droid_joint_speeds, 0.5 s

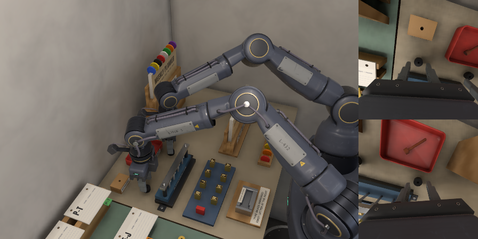R joints -8 65 24 58 -43 73 -161, 601 -26 42, 0 0 -100, 33 -94 0, 43. L joints -33 73 -66 60 44 72 169, 620 153 43, 0 0 -100, 10 -100 0, 40. Torso joints 461. Base. Camera 247 808 962, 27 -70 -66, -94 -33 -3

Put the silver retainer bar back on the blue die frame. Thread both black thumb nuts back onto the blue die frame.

[0.01, 0.04, -0.02, 0.02, -0.02, -0.07, 0.02, 0.61, 0.02, 0.04, 0.03, 0.02, 0.02, -0.06, -0.01, 0.63, 0.000, 0.000, 0.000, 0.000]
